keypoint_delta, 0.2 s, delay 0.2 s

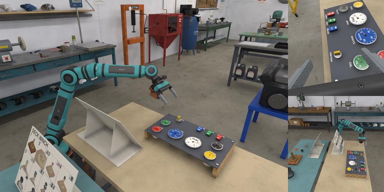R 168 547 1063, 56 66 -50, -66 0 -75, 110. Base. Camera 1603, -1 44 90, 100 1 0

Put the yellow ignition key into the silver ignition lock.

R446420538504492495504492495
